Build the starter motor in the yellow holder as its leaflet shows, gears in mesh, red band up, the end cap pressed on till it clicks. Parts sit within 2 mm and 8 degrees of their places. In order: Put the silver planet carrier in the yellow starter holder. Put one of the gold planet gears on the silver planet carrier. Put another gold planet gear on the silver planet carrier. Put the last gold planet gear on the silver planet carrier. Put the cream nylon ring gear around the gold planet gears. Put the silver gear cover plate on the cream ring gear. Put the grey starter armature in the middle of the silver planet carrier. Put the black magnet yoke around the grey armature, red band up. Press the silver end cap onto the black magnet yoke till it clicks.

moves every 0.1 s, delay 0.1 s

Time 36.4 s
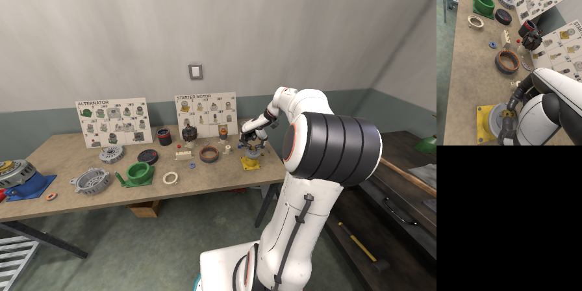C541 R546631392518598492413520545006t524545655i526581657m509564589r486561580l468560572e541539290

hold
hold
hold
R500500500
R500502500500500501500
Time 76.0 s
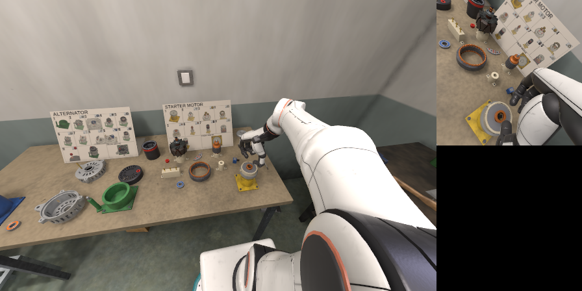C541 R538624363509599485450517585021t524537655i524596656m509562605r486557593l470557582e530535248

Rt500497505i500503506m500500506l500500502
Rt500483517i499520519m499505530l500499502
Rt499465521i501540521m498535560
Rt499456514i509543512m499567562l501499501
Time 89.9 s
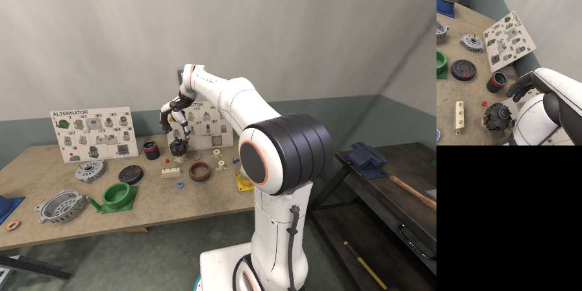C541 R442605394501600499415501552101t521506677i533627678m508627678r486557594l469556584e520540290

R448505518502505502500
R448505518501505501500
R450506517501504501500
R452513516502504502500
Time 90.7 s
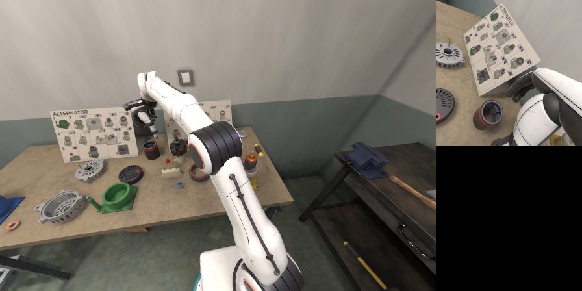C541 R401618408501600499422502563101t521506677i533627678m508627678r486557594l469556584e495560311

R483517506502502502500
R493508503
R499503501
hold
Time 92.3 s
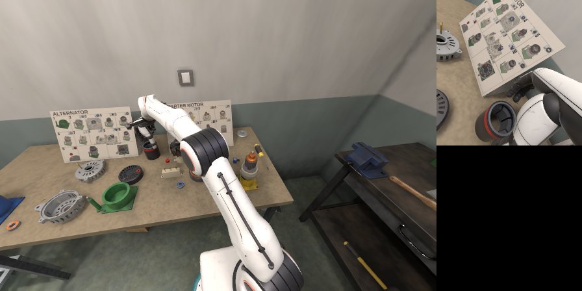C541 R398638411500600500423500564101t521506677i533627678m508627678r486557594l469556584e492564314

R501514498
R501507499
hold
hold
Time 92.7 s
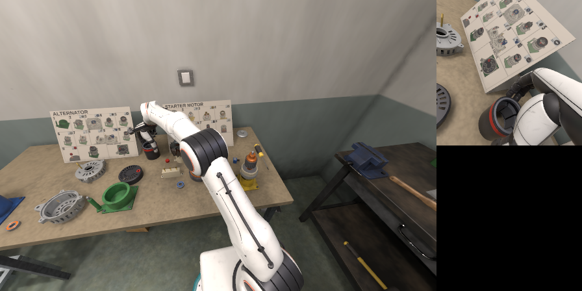C541 R398643411500600500423500564101t521506677i533627678m508627678r486557594l469556584e492565314

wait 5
Rt500505500i500495500m501494500
Rt500510500i500489500m501489500
Rt500511500i500488500m500488500
Rt500510500i500488500m500488500
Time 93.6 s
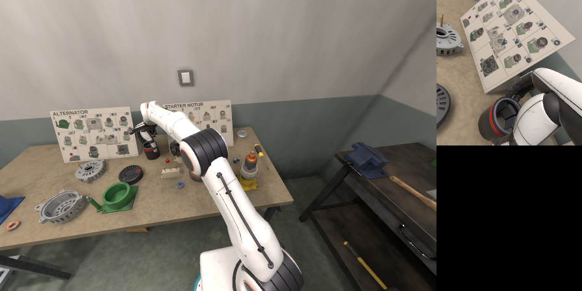C541 R398642411500600500423500564082t521514677i533618678m509617678r486557594l469556584e492565314

Rt500502500i500489500m500490500
Rt500508500i500497500m500497499r500500498l501500499
Rt501519498i499493499m500494498r500500496l501501496
Rt502530496i499491499m499491497r500500496
Ri499489499r500500496l501501496
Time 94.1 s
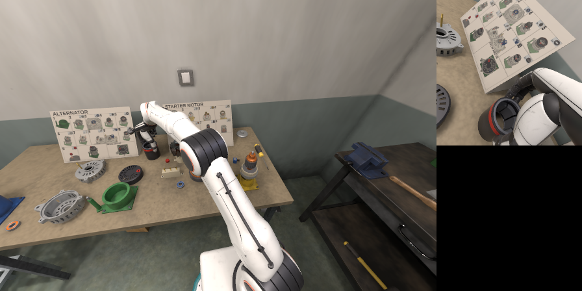C541 R398643411500600500423500564078t521515677i534614678m509614678r486557591l470556582e492565314

R501498500t502530496i499485498m500485497r500500496l501501497
Ri499484498m500485497r500501496l501501497
Rr500501496l500501497
Rr500501496l500501497
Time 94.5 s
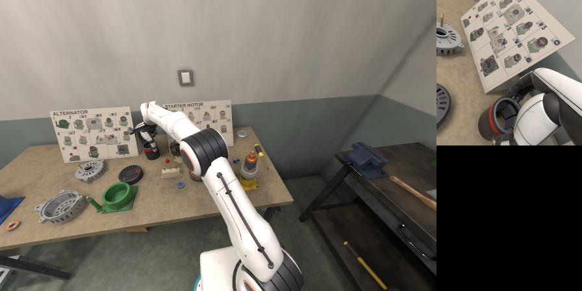C541 R398643411500600500423500564076t522516677i534614678m509613678r486558586l470558578e492565314

hold
Rr500501496l500501497
R501495499
R502489499
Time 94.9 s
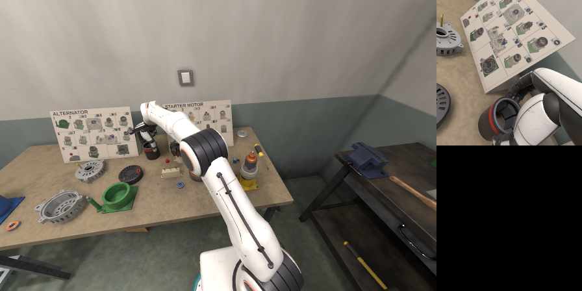C541 R398643411500600500423500564076t522516677i534614678m509613678r486558582l469559574e492565314

R504478499r499502498l500500499
R507464498
R511451496
R515446493
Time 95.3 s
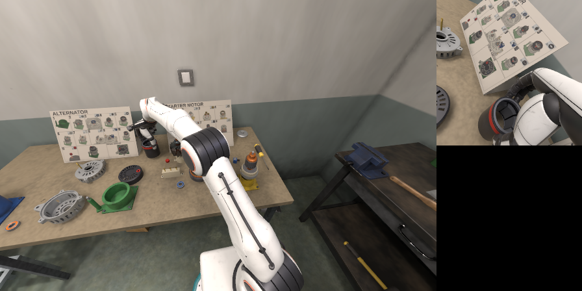C541 R400631410500600500423500564076t522516677i534614678m509613678r485560580l469559573e495561312

R518445492
R520447493
R521447493
R521448492500499500500
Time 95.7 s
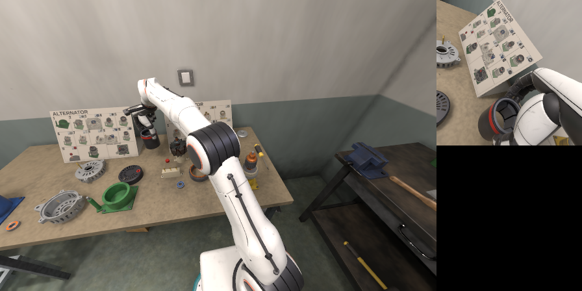C541 R407612408499600501423499564076t522516677i534614678m509613678r485560580l469559573e500554307

R525450490
R531454488
R539463486
R545474484
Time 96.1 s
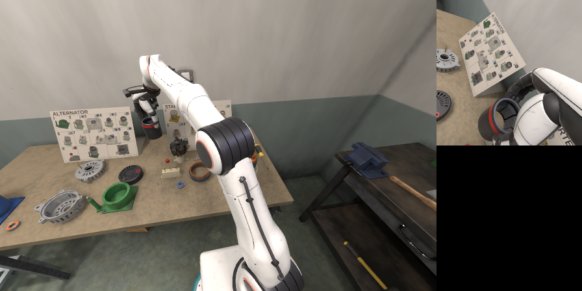C541 R418594403499600501423498563076t522516677i534614678m509613678r485560580l469559573e508547301

R549483482499499499500
R550488482
R551491481
R551492481
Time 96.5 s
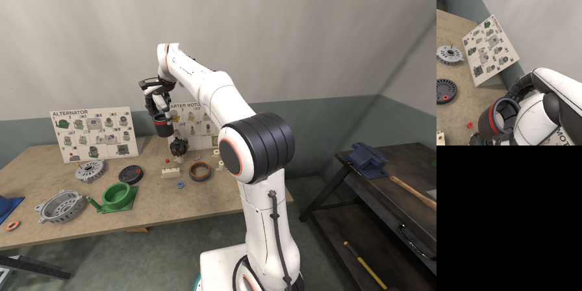C541 R439588396499600502422498563076t522516677i534614678m509613678r485560580l469559573e521539288

R551492481
R551492482499499499500
R551492482
R551492482
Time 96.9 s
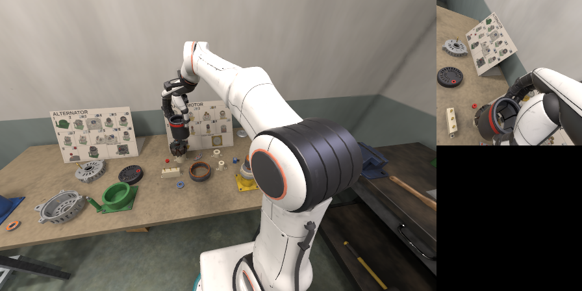C541 R460586389499600502422498562076t522516677i534614678m509613678r485560580l469559573e530535274

R551491481
R550492481
R551492481498499499500
R551492482
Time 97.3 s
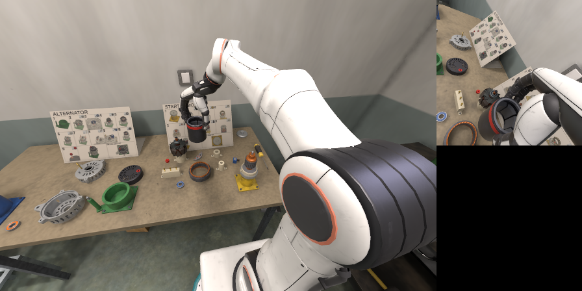C541 R481584381499600502421498562076t522516677i534614678m509613678r485560580l469559573e534534263

R550492482
R551492482499499498500
R550492482
R550493482
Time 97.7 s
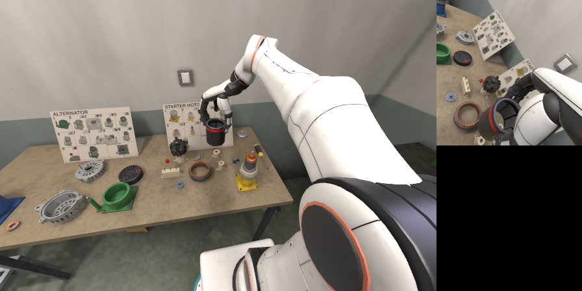C541 R505582373499600502421498561076t522516677i534614678m509613678r485560580l469559573e534534254

R551493482
R551493482498499499500
R550495482
R549498483
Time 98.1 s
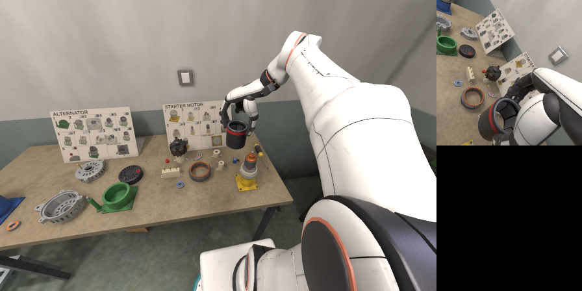C541 R527580366499600502420498560076t522516677i534614678m508613678r485560580l469559573e531535250

R538508486
R522521492
R507526497
R501520500
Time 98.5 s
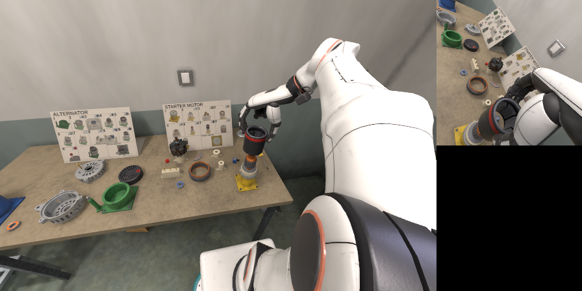C541 R538587362500600502420499560076t522516677i534614678m508613678r485560580l469559573e529535250

R500511500
hold
hold
hold
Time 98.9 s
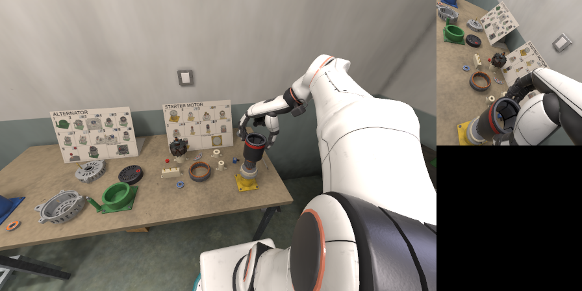C541 R538592362500600501420500560076t522516677i534614678m508613678r485560580l469559573e529535251

hold
Ri497485498m501486497r500501499
R499497499
R499498499
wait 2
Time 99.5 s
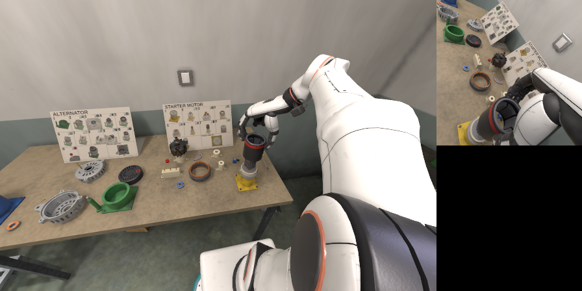C541 R538592362500600501420500560076t522516677i534614678m509613678r486561579l469559573e529535250

hold
R500500499
R499504500
R499508500
R499511500
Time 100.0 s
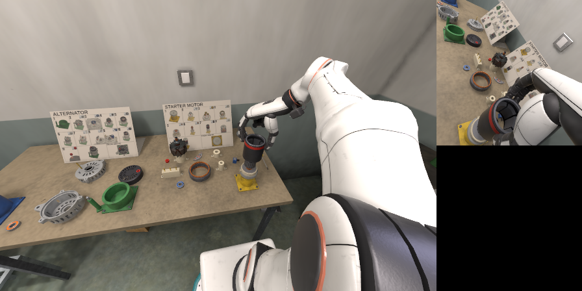C541 R537595362500600500420500560076t522516677i534614678m509613678r486561579l469559573e529535250

R500514499
R500514499
R500514499500500501500
R500514499
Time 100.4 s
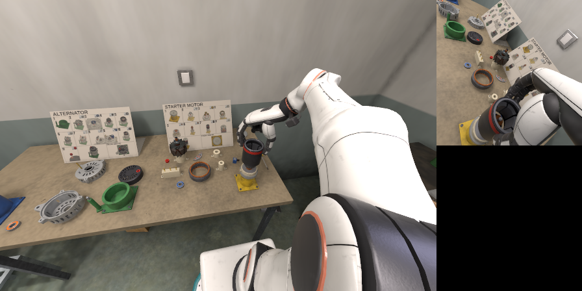C541 R537601362500600500420500560076t522516677i534614678m509613678r486561579l469559573e529535250

R501515499500500500500
R500514499
R500514499
R500512500
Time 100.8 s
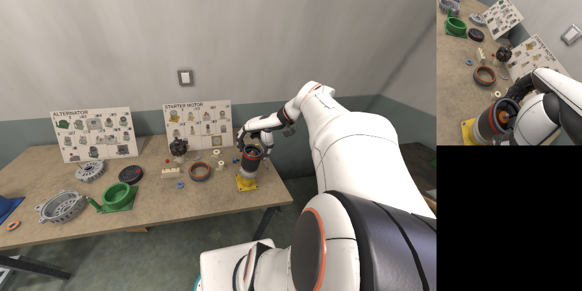C541 R537610362500600500420500560076t522516677i534614678m509613678r486561579l469559573e529535251

R500510500
R500506499
R500501499
hold
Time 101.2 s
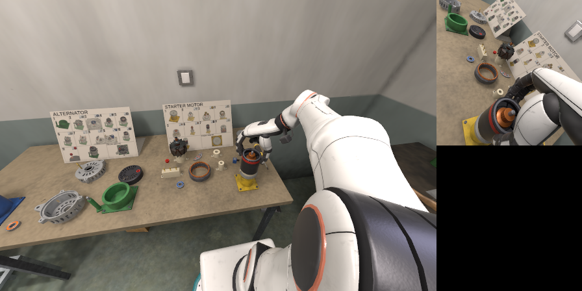C541 R537614362500600500420500560076t522516677i534614678m509613678r486561579l469559573e530535252

hold
R500502500t500515499i498492500m501493499
Rt501500500i500499500m500499500
R500501500t500499500i500501500m500501500
R500499499t500499500i500502500m500502500
R501495499t500499500i500502500m500503500
R501490499t500498500i500503500m500503500
R500483500t500493500i500508500m500509500r500498505l501498503
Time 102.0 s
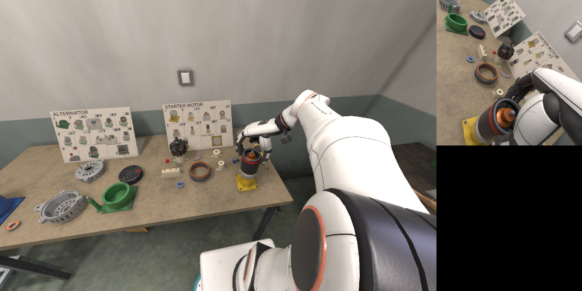C541 R537612362500600500420500560082t522513677i534617678m509616678r486561579l469559573e529535251

R500480500t500495500l501496505
R500482500r500496506l501498507
R500487500r500499507l501499505
R500493500
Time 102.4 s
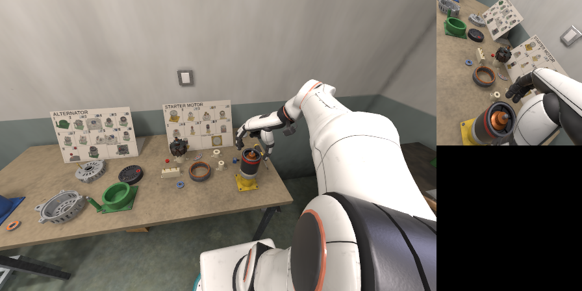C541 R537605362500600501420500560095t522508677i534624678m509625678r486557586l469556579e529535251

Rr500500506l500500502
Rr500500503l500500502
Rr500500503l500500502
Rr500500502l501500502
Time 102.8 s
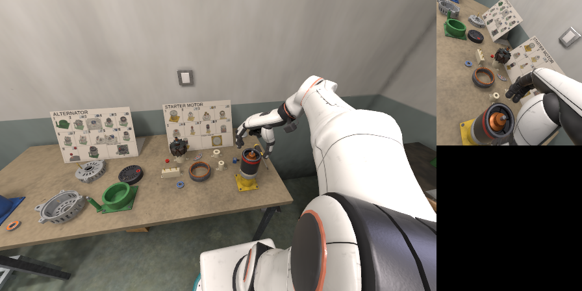C541 R537604362500600500420500560096t522508677i534624678m509625678r486557592l469556582e529535251

Rt499498500i498504500m499493498
Rt500491501i495512501m498469486
Rt500483500i492517500m498448461l500500501
Rt501482499i492515499m500449443
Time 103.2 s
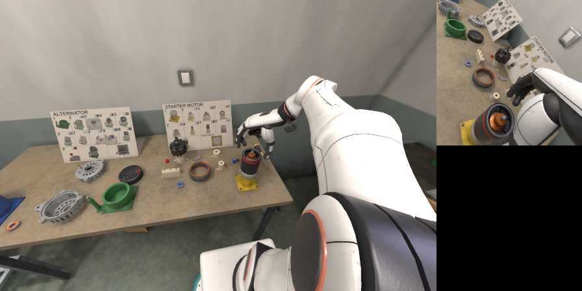C541 R537604362500600500420500560095t521498677i529637679m505591661r486557594l470556583e529535251

Rt500486498i493510498m504471446
Ri496506498m503490468l501500501
Rm500498488
Rm500500496
